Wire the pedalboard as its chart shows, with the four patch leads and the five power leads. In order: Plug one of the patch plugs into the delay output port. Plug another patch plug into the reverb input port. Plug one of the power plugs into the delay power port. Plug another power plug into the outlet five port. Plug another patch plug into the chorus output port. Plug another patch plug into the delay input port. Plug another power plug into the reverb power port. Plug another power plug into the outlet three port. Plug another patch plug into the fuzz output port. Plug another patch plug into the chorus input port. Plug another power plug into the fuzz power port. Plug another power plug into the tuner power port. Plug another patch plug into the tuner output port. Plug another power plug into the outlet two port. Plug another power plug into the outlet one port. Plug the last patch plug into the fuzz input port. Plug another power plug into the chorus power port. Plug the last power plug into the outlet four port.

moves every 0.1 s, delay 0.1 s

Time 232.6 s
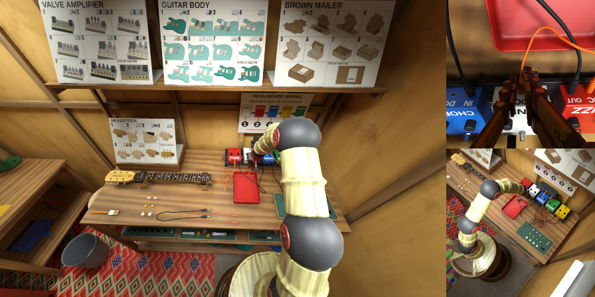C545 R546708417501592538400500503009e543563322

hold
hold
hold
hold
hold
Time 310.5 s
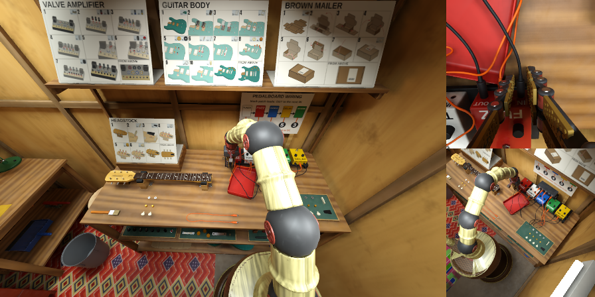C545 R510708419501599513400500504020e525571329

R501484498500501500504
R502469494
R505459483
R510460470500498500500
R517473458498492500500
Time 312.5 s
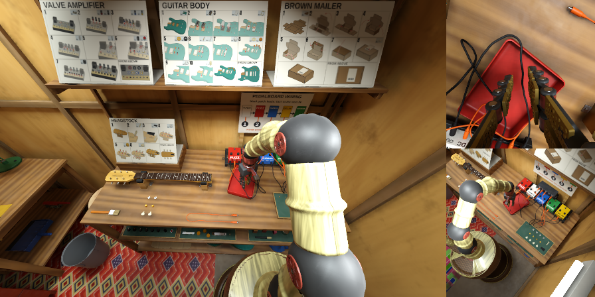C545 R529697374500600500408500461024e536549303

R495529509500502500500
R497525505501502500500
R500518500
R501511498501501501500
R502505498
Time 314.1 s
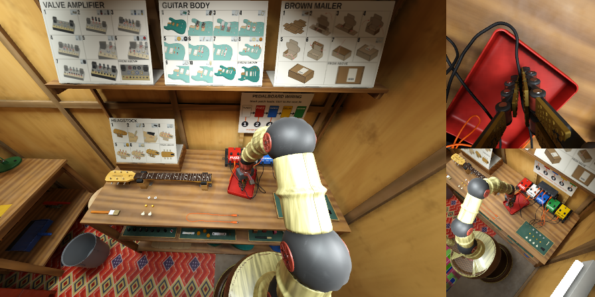C545 R527712377500600500407500464004e534558313

hold
hold
R500486501500502500500
R498475502500504500500
R492473502500507500500
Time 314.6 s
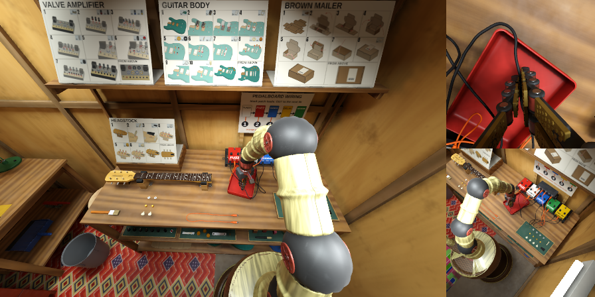C545 R527708377500600500406500466002e534557312

R485480502500509500500
R480494503500510500500
R480509503500510500500
R487519502500507500500
R496518502501504501500
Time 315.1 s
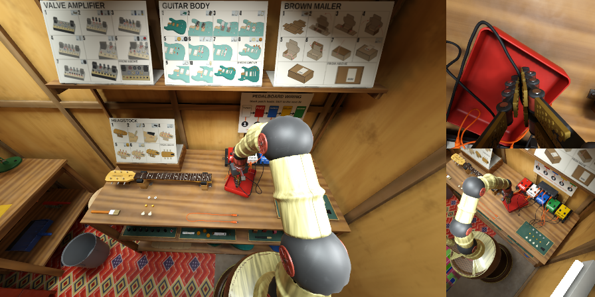C545 R518706379501600499402501482002e530555311

R500510502
hold
hold
hold
hold
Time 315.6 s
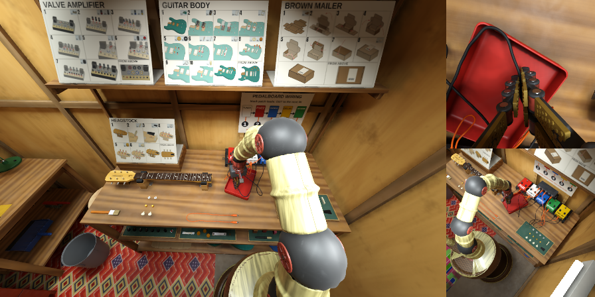C545 R518710379500600500401500484002e529558313

hold
R501499499500500500520
hold
hold
hold
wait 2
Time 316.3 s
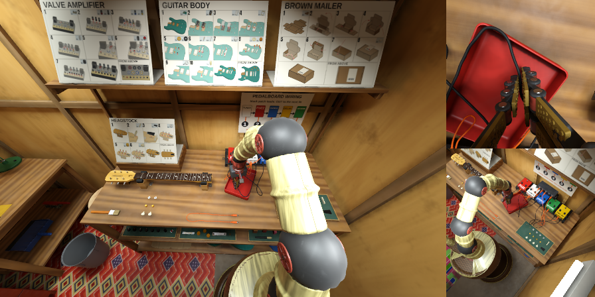C545 R518710379500600500401500484006e529558314

hold
hold
hold
hold
R501509499
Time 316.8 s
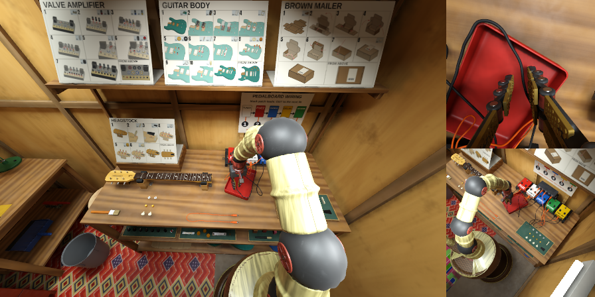C545 R518710379500600500401500484023e529558313

R501519500
R501520499
R501513500
R501506499
R502501498
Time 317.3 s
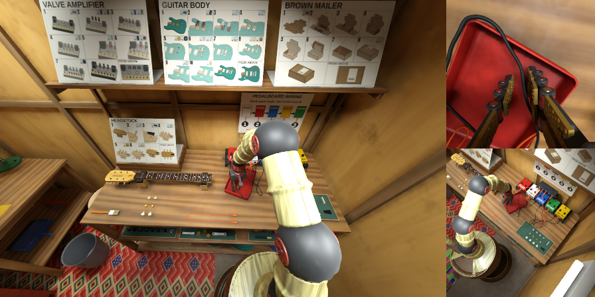C545 R518718379500600500401500484023e529563318

R505500495500498500500
R508500492500495500500
R511500489500493500500
R513500486500492500500
R514500484500492500500
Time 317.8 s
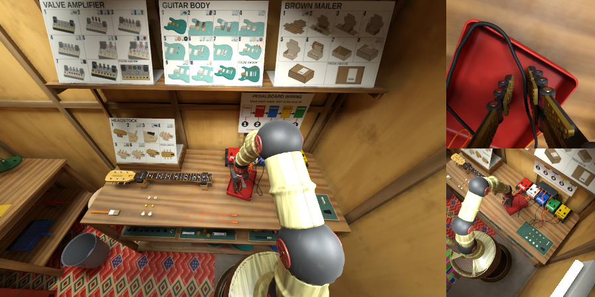C545 R521718376500600500403500476023e530562317

R514500484500492500500
R512500486500493500500
R510501489500494499500
R506501494500496499500
hold
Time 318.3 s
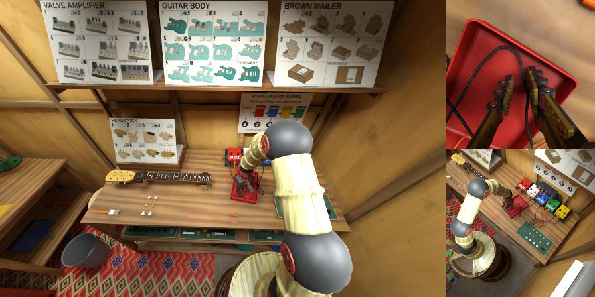C545 R526718370500600501407500464023e533560314

hold
R502485498
R502469497500502500500
R500454496500511500500
R499449493500522500500
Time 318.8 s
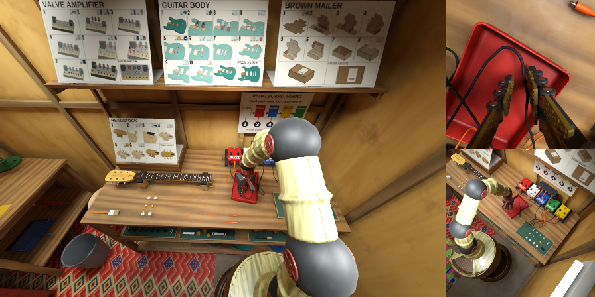C545 R527710369500600500406500467023e534556309

R498453490500531500500
R497463486499537500500
R496473481499540500500
R494480478500540500500
R493489473500540500500
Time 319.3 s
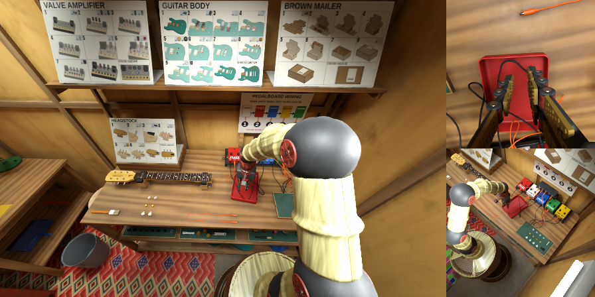C545 R524690362501600501405500530023e535544292

R493496471500540501500
R493501470499540501500
R493503470499540501500
R493506470500540500500
R493510468500539500500
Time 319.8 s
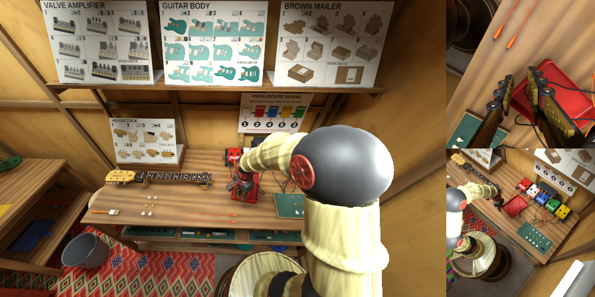C545 R520690347500600501452500587023e534540281

R492512468500535501500
R493513470500530501500
R495512476499519501500
R496508483500509501500
R498505489
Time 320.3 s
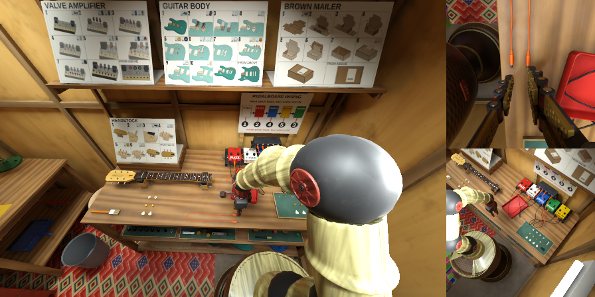C545 R515697332500600500502500600023e533540277

R500503492499501500500
hold
hold
hold
hold
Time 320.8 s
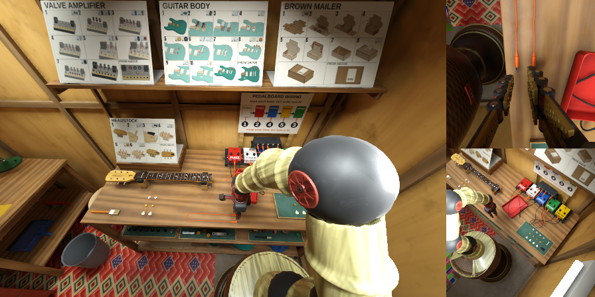C545 R515698330500600500504500600023e532540277

R493512496500501500503
R487526495501502500500
R487535496500502500500
R491535497500502501500
R496529497
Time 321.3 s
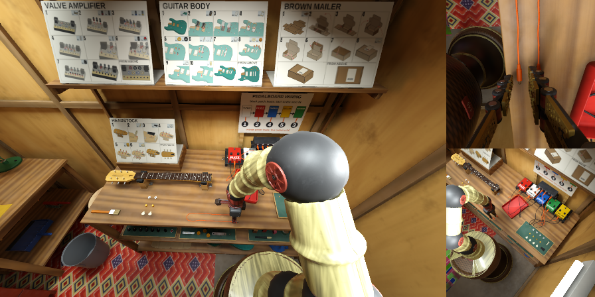C545 R510710329501600499506501600026e527545285

R499520498
R501513498
R501508498
R501503499
hold
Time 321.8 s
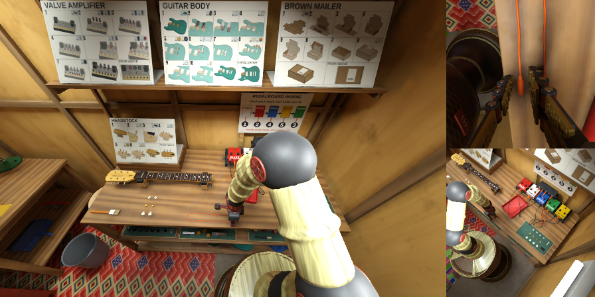C545 R509719328500600500507500600025e523552294

hold
R501502500500500500490
R501502500500500500490
R500502500500500500490
hold
R501501499500500500490
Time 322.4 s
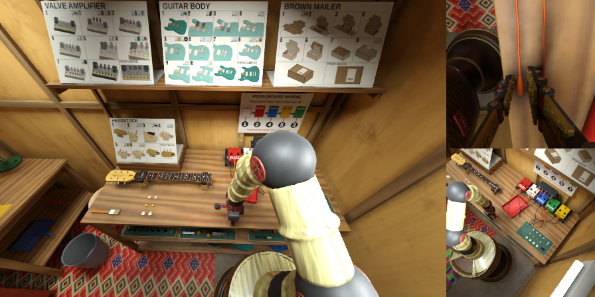C545 R509719329500600500507500600018e523552295

R501501499500500500492
R501501499500500500492
R501501499500500500492
hold
R501500499500500500494
R501500498500500500495
